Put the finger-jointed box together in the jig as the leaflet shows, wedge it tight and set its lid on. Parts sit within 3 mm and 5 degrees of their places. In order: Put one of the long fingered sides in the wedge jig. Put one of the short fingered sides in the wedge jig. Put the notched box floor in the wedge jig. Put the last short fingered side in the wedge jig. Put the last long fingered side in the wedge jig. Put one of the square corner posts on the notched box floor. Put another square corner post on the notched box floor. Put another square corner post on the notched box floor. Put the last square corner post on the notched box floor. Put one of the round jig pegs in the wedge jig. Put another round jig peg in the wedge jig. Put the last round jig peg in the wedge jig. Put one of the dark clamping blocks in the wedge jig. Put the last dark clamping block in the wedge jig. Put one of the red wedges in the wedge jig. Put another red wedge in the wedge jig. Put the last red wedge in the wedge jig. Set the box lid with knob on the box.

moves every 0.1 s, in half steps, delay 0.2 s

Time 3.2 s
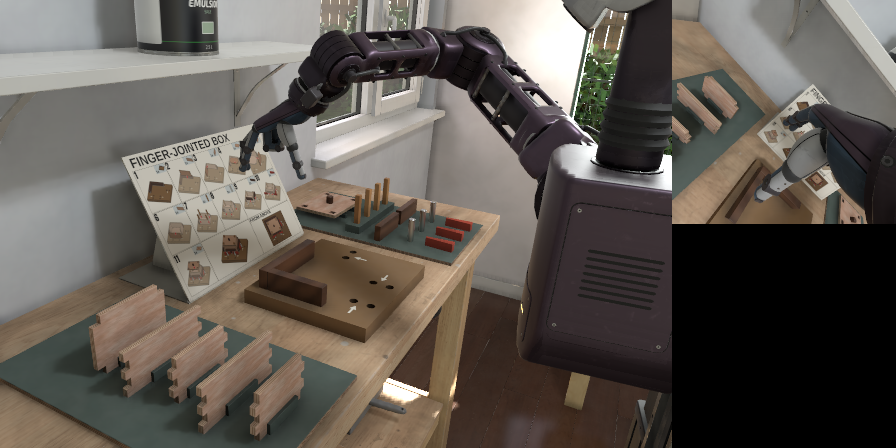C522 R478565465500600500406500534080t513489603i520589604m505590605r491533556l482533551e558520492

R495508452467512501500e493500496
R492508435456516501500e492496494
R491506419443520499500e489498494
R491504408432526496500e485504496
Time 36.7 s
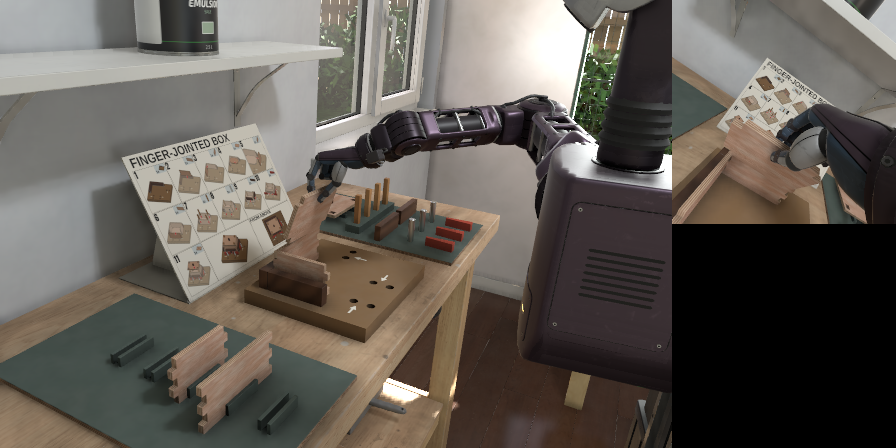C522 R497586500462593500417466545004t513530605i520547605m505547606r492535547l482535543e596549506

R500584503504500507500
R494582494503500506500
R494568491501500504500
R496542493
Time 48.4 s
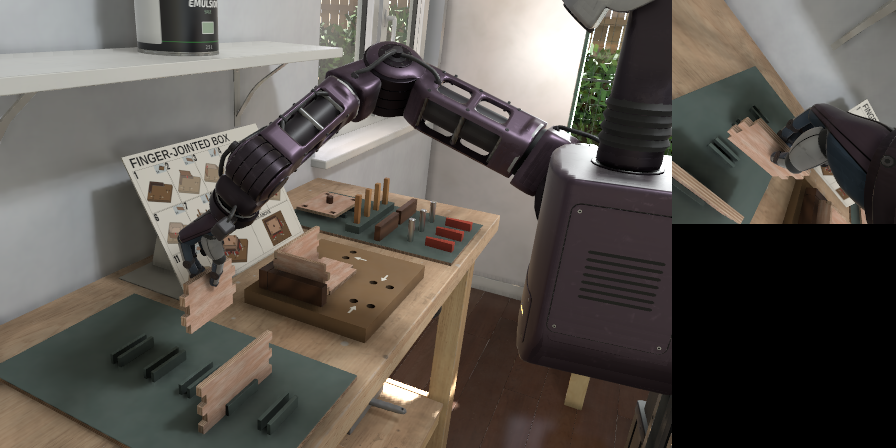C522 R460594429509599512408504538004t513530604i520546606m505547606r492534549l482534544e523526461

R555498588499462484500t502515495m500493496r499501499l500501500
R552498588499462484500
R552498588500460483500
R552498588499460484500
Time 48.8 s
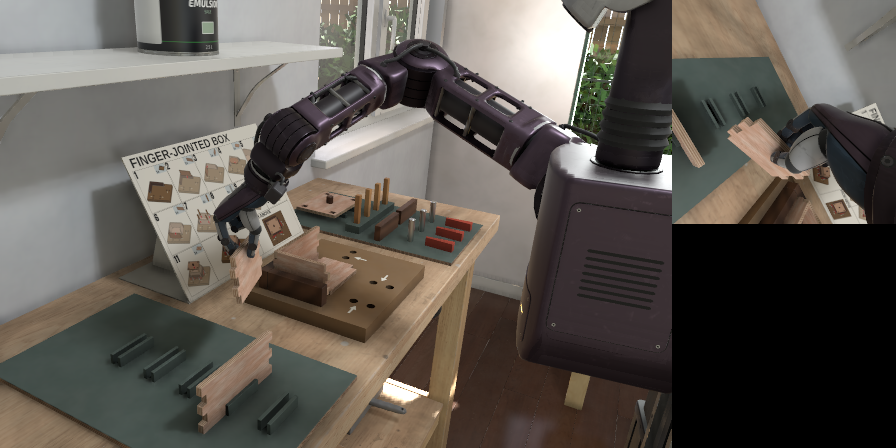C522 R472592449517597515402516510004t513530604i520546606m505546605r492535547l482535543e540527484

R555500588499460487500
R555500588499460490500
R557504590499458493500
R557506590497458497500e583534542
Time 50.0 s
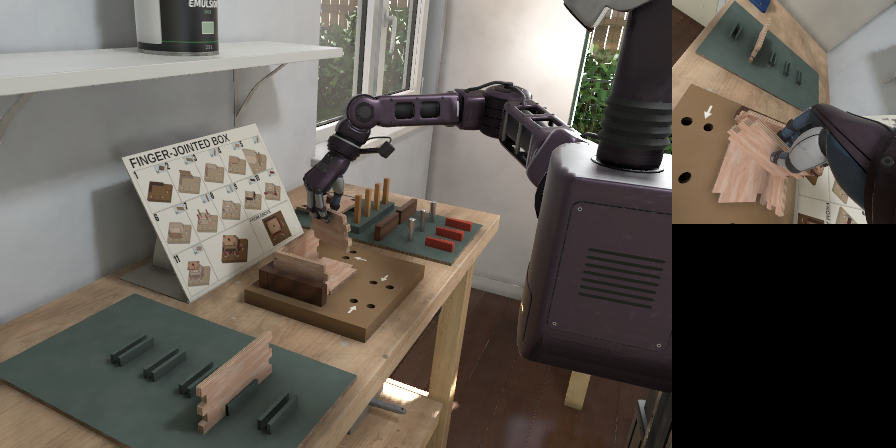C522 R503596501505598519426516434004t513530604i520546606m506546605r491536547l482535543e583546506

R547520577494462511500
R534534564493468510500
R514556543491478508500
R495568524491486506500
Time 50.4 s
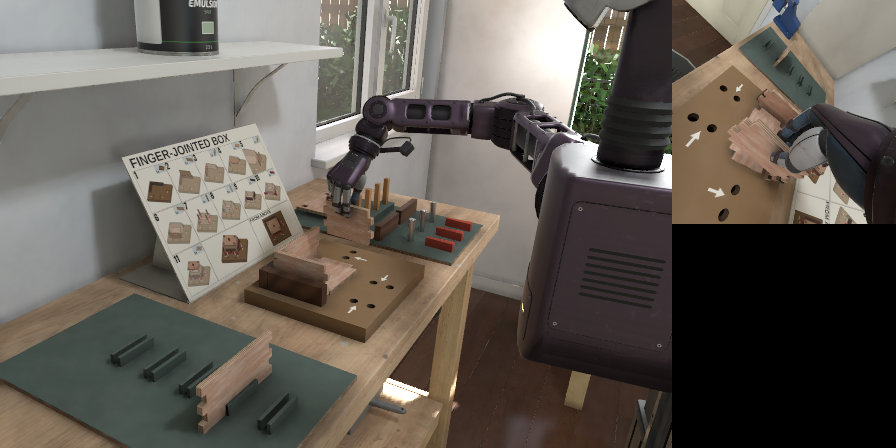C522 R513599517493599513445507417004t513530604i520546606m506546605r491536547l482535543e586551507

R487562510493492504500
R490542504
Re484502498
hold
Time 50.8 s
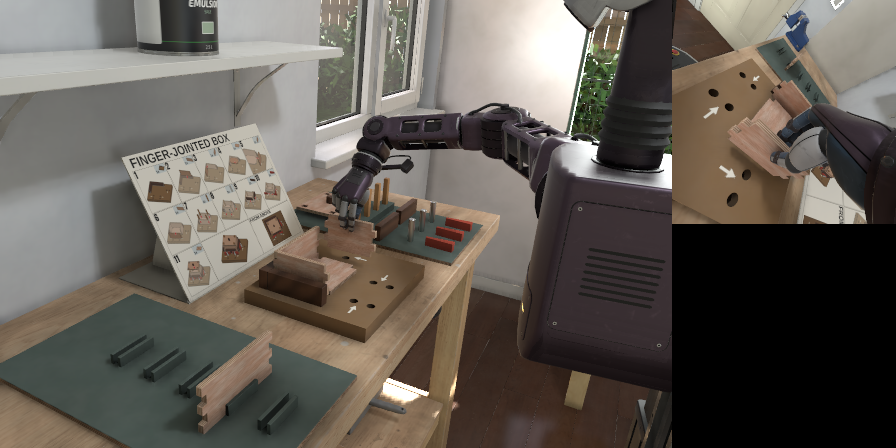C522 R512612522488599506453500412004t513530604i520546606m506546605r491536547l482535543e580555506

hold
hold
R492510494501502499500
R485518490503502497500
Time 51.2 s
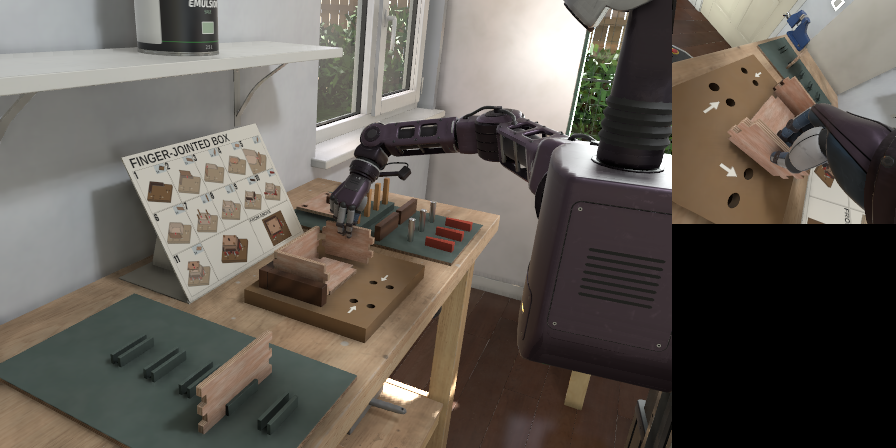C522 R512613522488599506453500412004t513530604i520546606m506546605r491536547l482535543e580555506

R483516486499502499500
R489506486494500503500t503515494r500501500
R493500487491500506500
R495498489491498506500
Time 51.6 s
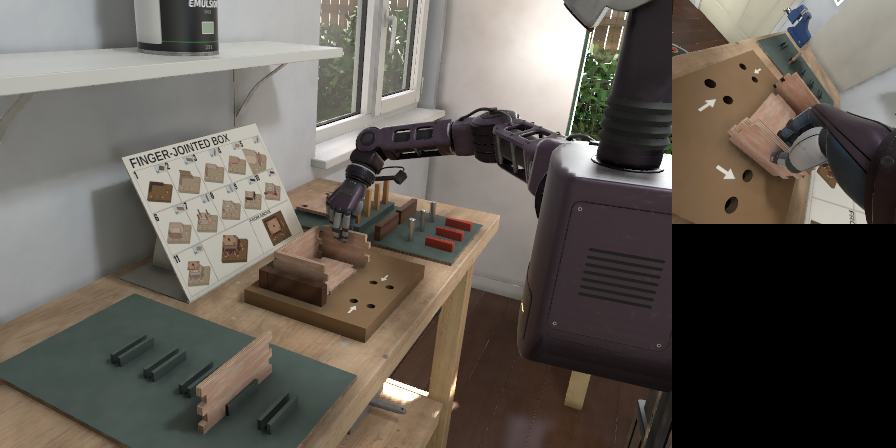C522 R509616520489599506452500413004t513530604i520546606m506546605r491536547l482535543e577556506

R495498489493496504500
R496498490496494504500
R497498491496492504500
R497498494497492503500
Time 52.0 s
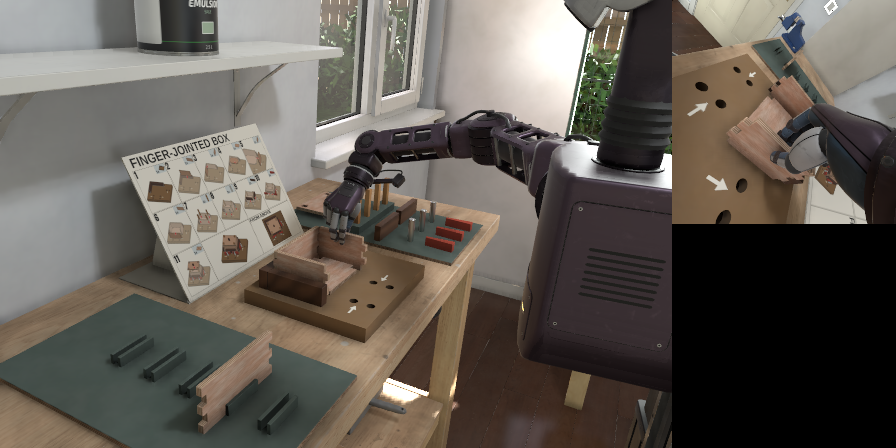C522 R508616518486599501453494412004t514530604i520546606m506546605r491536547l482536543e576557506

R499498496503498500500
R500498497507504499500
R500496497507506499500
hold
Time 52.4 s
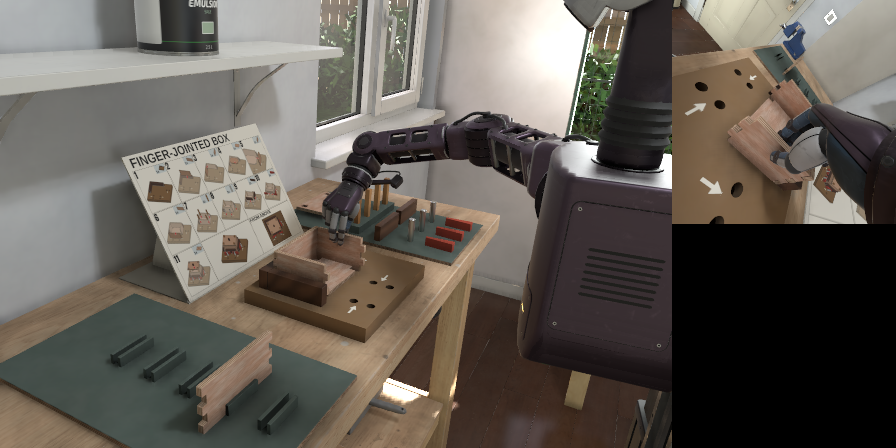C522 R507616518484599499457493410004t514530604i520546606m506546605r491536547l482536543e575557506

R501498499
hold
hold
Rt501508498i499495499m499497499
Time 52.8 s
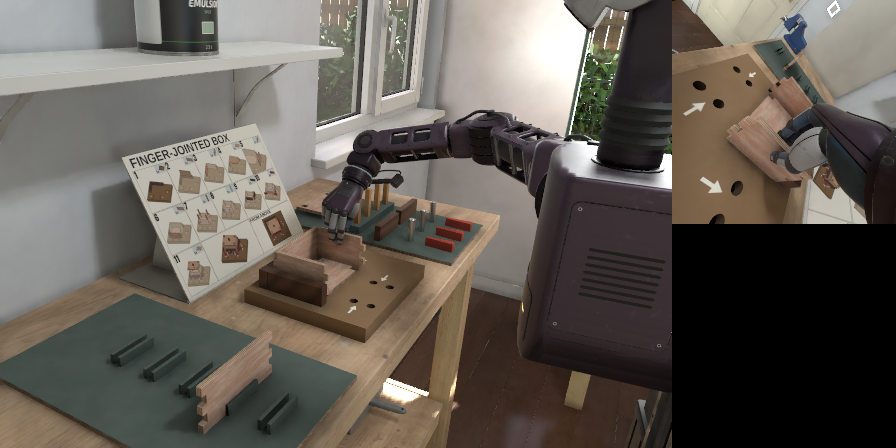C522 R507615518485599503454496411004t514530604i520546606m506546605r491536547l482536543e577557506

Rt499500500i500499500m500499500
Rt500498500i500502500m500502500
Rt500496499i500504499m500504499
Rt500492500i501513500m500511500r500500501l500500501
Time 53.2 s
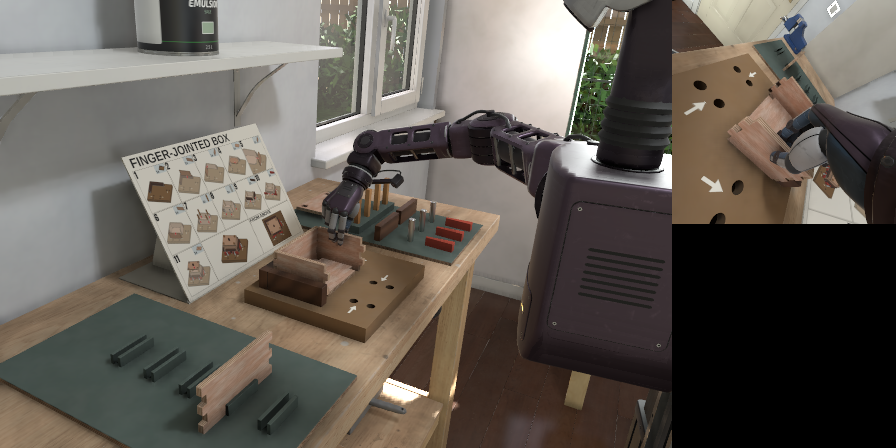C522 R507615518485599503454496411006t513528604i521547606m505547606r491536547l482536543e577557506

Ri500510499m500509500r500500503l501498504
Rt499496500i499506499r500499504l500499503
Ri499501500r500498506l501498504
R500490497t499501500l500500502e499490501
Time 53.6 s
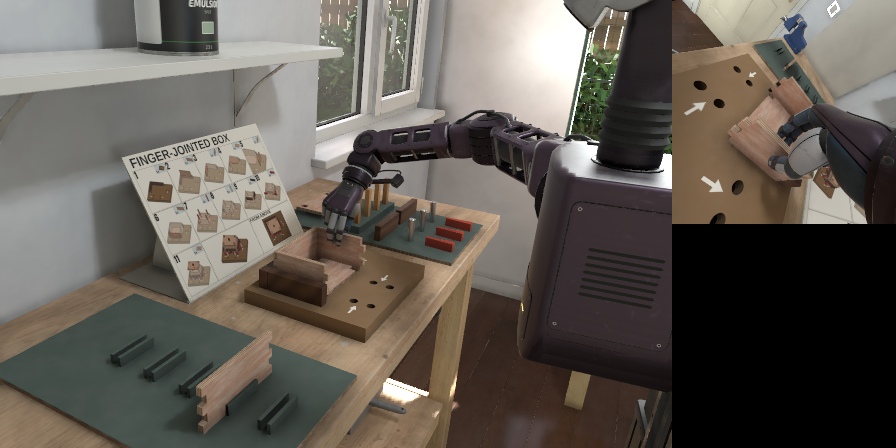C522 R507615518485599503454496411023t513521604i521558605m506557605r491536549l482534545e577557506

R500472497i500499500r500500502
R499446493501502499500r500500502l500500501
R496422487500504497500l500500501
R491424470501512496500l500500501
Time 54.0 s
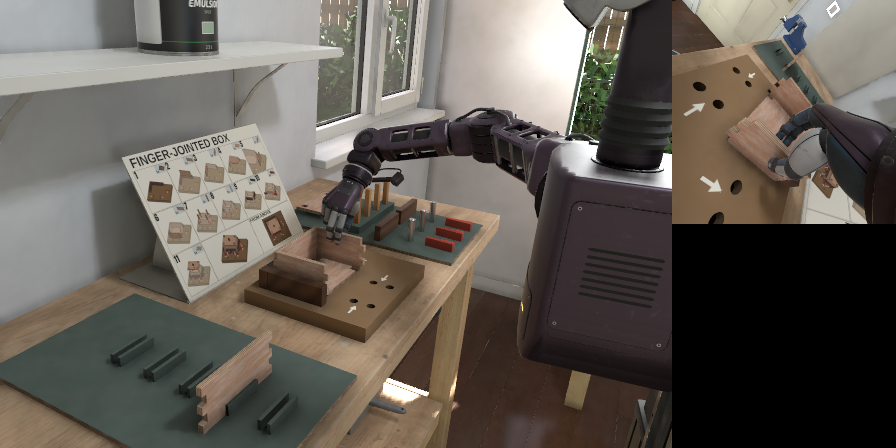C522 R507612518485599503454496411023t512522604i520557605m506557605r491535554l482534548e578554506

R482448450503522492500l500500501
R476474432506530486500
R470490420506534483500e499480499
R469496416505536482500e489478497
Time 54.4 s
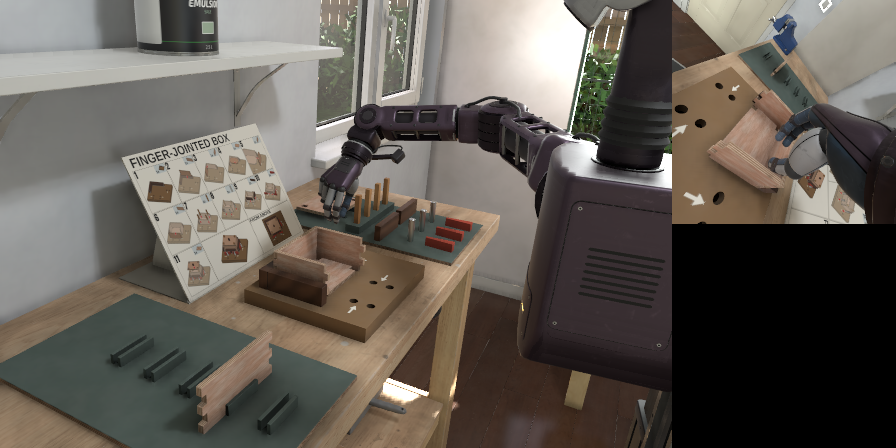C522 R505600512490599506445499417023t512522604i520557605m506558605r492534555l482534549e581550506

R469498413503538483500e479474495
R469498413503538483500e470470493
R467498415504538485500
R469498416506538483500
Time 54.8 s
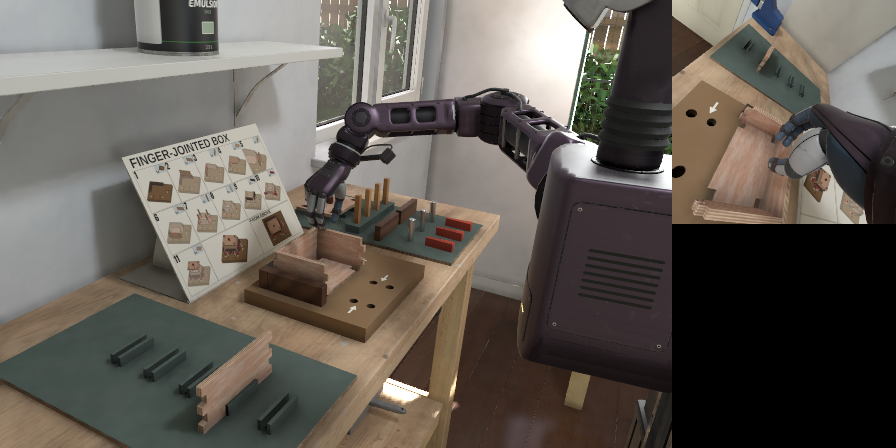C522 R499600496504599510427510432023t512522604i520557605m506558605r492534555l482534549e577545505

R467498415504538485500
R467500412503538486500
R467502409500540489500
R469504408500542492500e435464468
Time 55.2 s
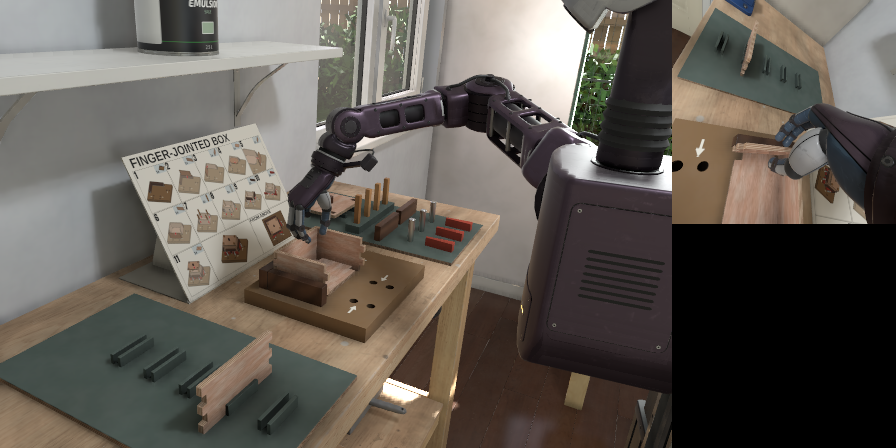C522 R493599480518598511414521453023t512522604i520557605m506558605r492534555l482534549e566538502

R469508408499542499500e438476468
R470510406497542503500e441492471
R472514408494540508500e444500471
R473514409493540513500e447496468
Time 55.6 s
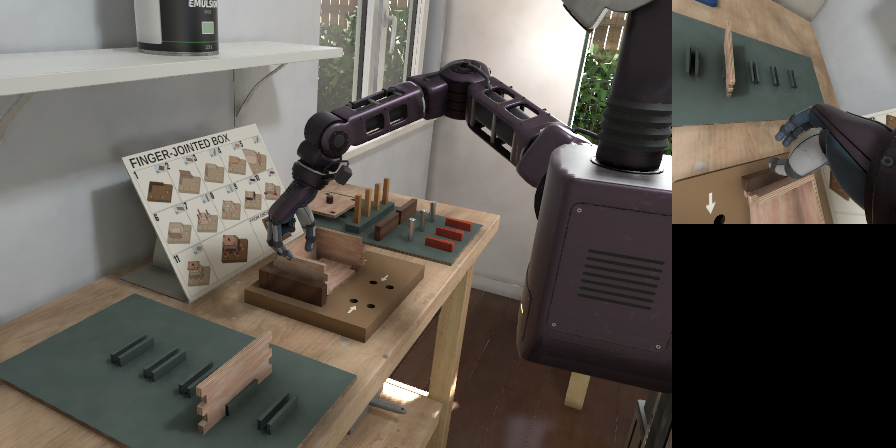C522 R488600465524597506407525475023t512522604i520557605m506558605r492534555l482534549e556533497

R474516411493540515500e445496464
R476516412493540515500e444504462
R477518411491538517500e441512460
R476518412491538517500e438518454
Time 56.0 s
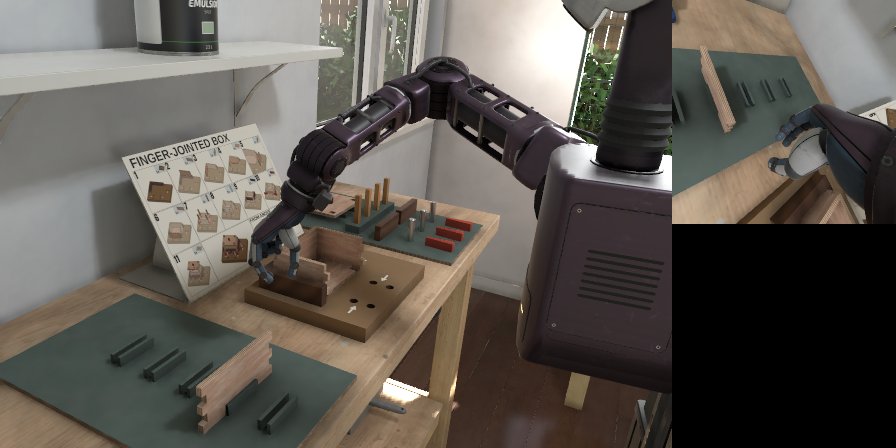C522 R481604445517599496401517502023t512522604i520557605m506558605r492534555l482534549e542533489

R476520412491538517500e434520444
R476518409491540517500e433522437
R477518411493538515500e433518425
R480514422494534514500e444516431
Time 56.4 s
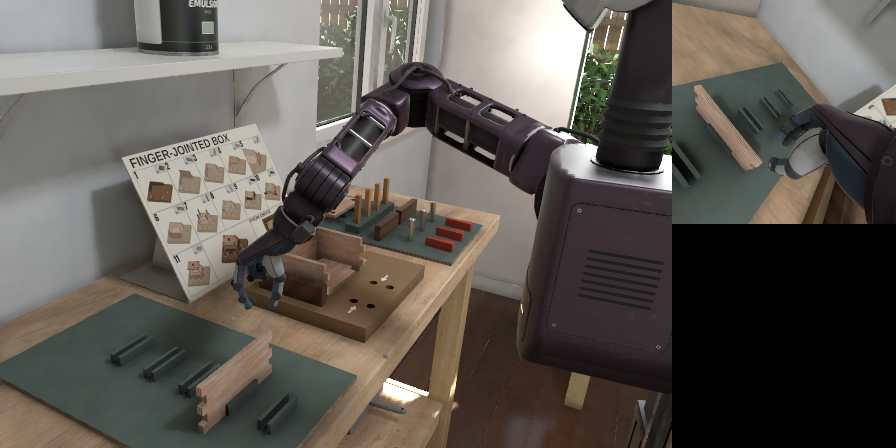C522 R477607430506599489403508524023t512522604i520557605m506558605r492534555l482534549e533535481

R485512442497526511500e458514443
R491506465497516508500e476514467
Re490506484
hold
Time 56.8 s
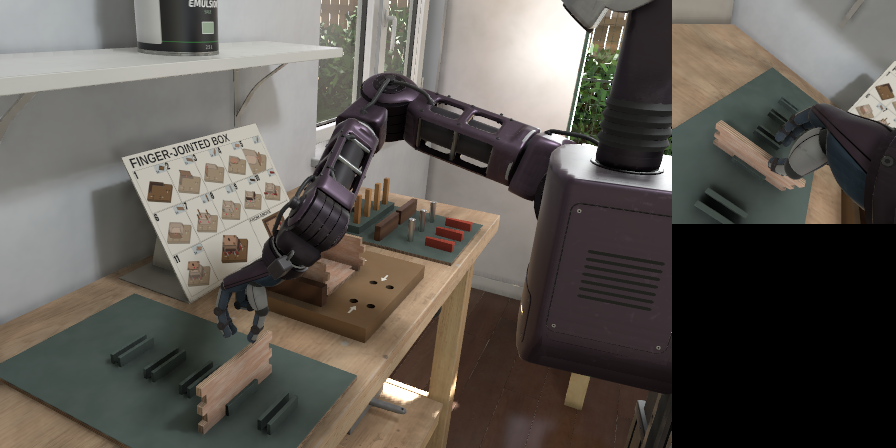C522 R472610415493599485411500546023t512522604i520557605m506558605r492534555l482534549e521539467

R501500499
hold
hold
hold
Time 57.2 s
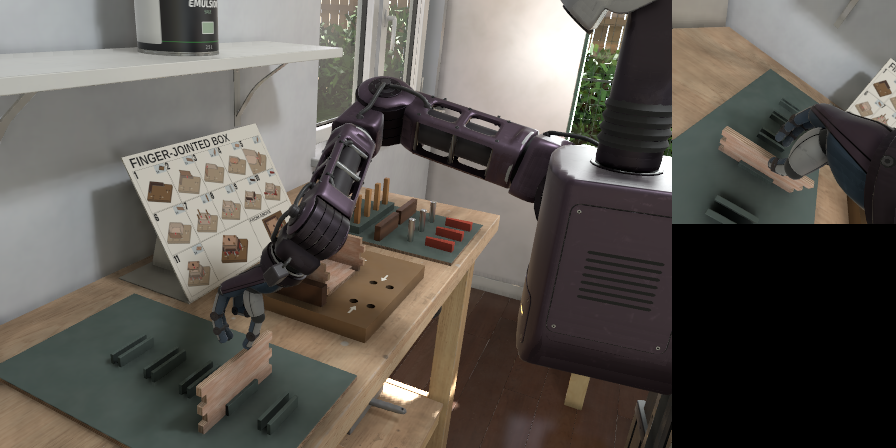C522 R472611414492598484412500547023t512522604i520557605m506558605r492534555l482534549e521540466

R501508499t500497500i500503500m500503500
R501520499
R501536499
R501546499
R501544499
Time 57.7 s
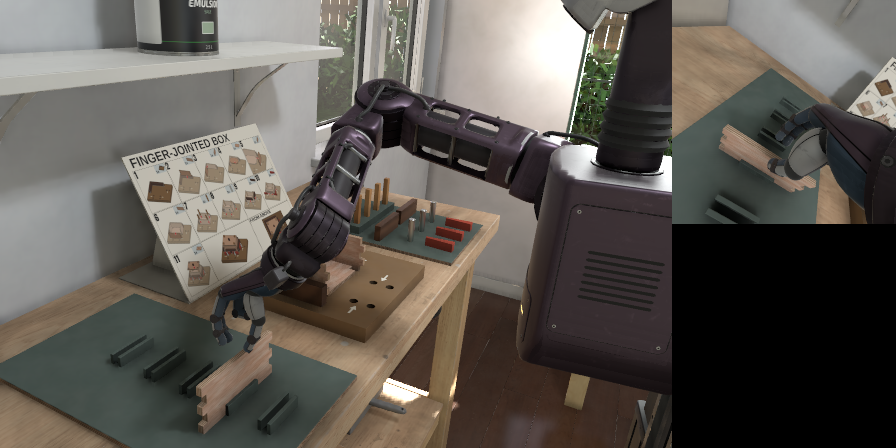C522 R472612414492598484412500547027t512520604i520559605m506560605r492534555l482534549e520541466

R501534499
hold
R501506496
hold
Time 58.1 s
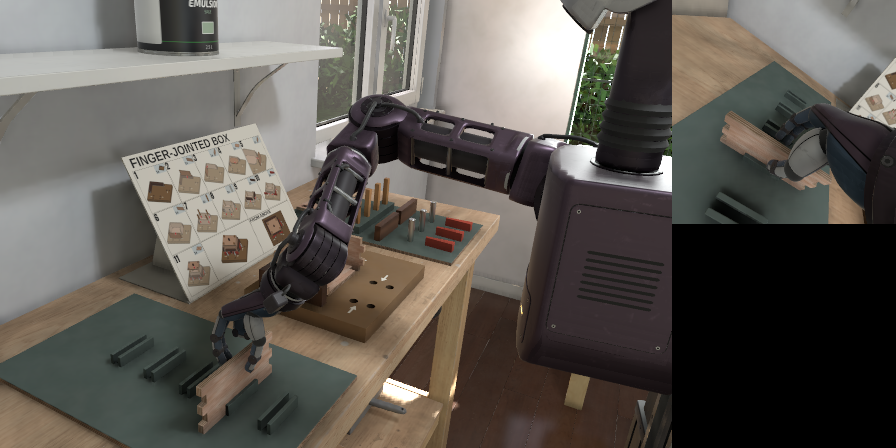C522 R472620414492598484412500547029t512519604i520560605m506560605r492534555l482534549e519547466

hold
R501498499
Rt500505500i500496500m500495500l501499501
hold
Rt500505500i500496500m500495500
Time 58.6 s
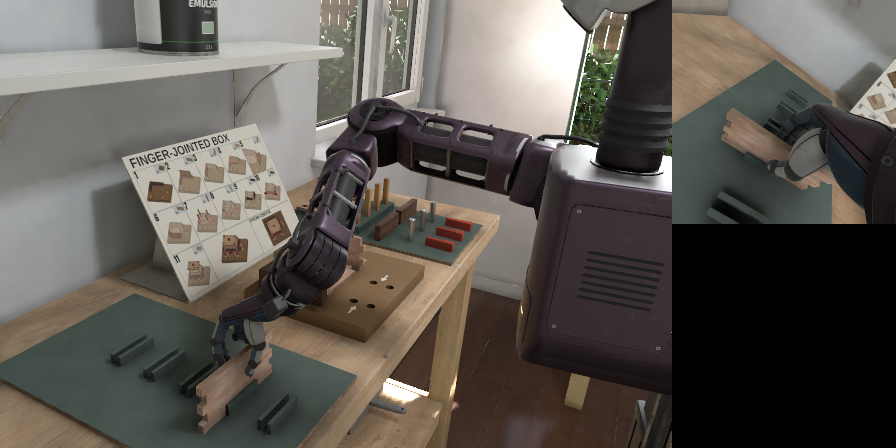C522 R472621414492598484412500547028t512519604i520560605m506560605r492534555l482534549e519548466

Rt500504500i500496500m500495500
Rt500504500i500496500m500495500
Ri500496500m500495500
Rt500504500i500496500m500495500
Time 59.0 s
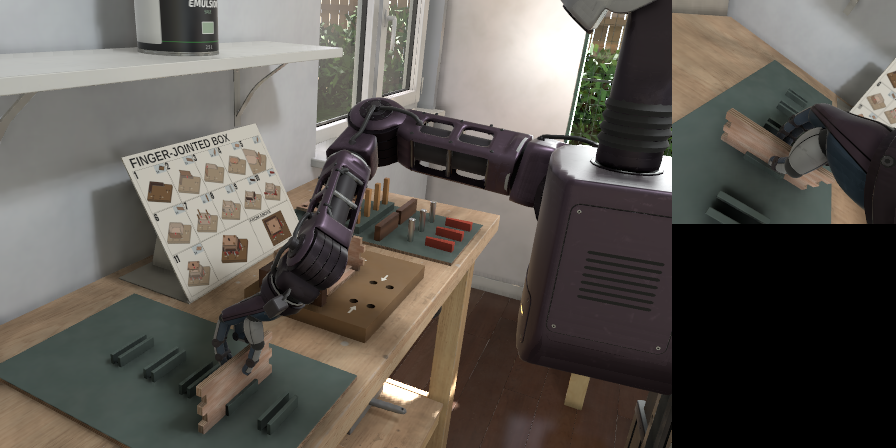C522 R472621414492598484412500547018t512524604i520555605m506554605r492534555l482533550e519548466

Rt500504500i500496500m500495500
Rt500504500i500496500m500495500
Rt500501500i500495500m500499500
Rt500499500i500495500
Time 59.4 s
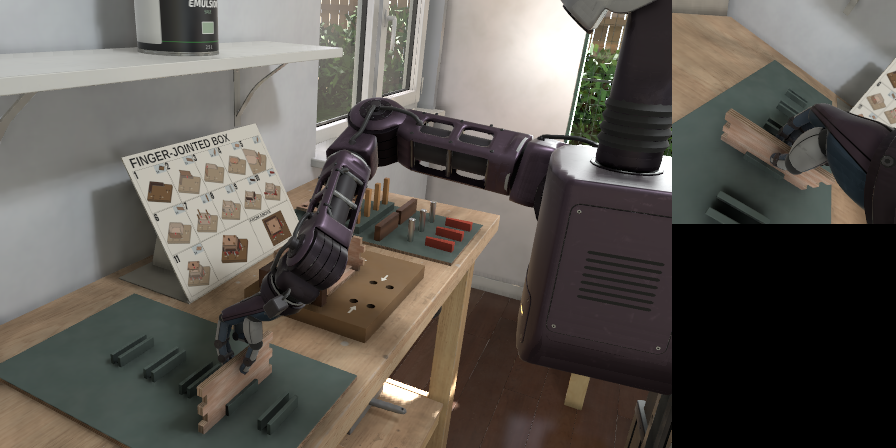C522 R472621414492598484412500547007t512529605i520549605m506548606r492534555l482533550e519548466

Rt500504499i499499500m499497499
Rt501510497i499498499m499494498r500500499l500500499
Rt502516495i498495498m499492497r500500497l500500498
R501490499t502517494i499493497m500492496l501500498e500488497
R501474499m500491496l501500498e503474500
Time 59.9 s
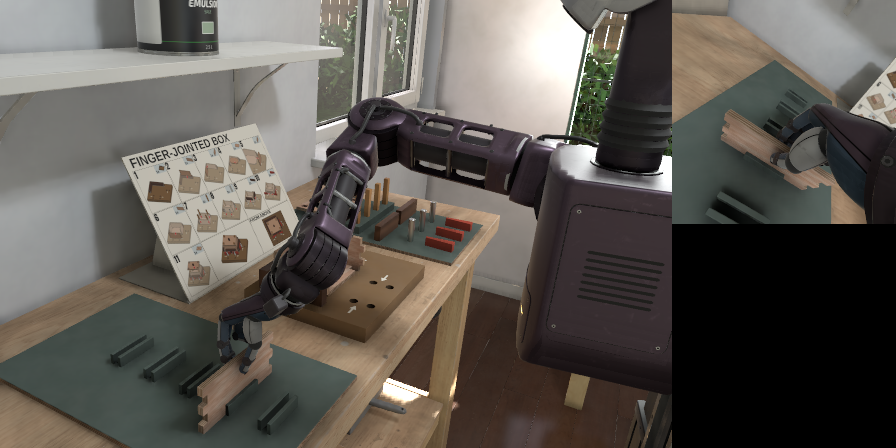C522 R472621414492598484412500547005t512529605i520547606m505547606r492534555l482533550e519548466

R503448503r500500498l501500498
R511424511r500500498l500500498
R525424534r500500498l500500498
R540446561e553458560
